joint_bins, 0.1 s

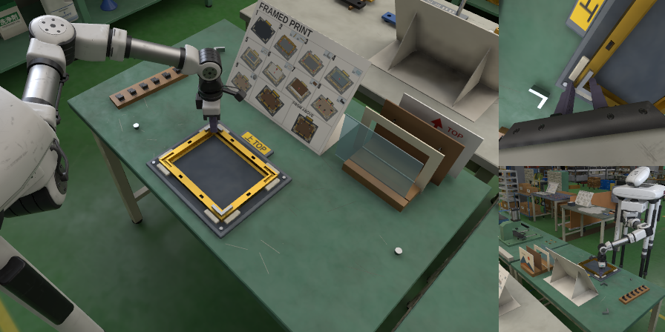R joints -44 97 110 98 85 69 6, 759 -18 40, 0 0 -100, -85 -53 0, 28. Torso joints 672. Base. Camera 91 -531 931, 52 30 -80, 51 -86 1

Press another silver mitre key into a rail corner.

128 128 128 128 128 128 128 79 128 128 128 128
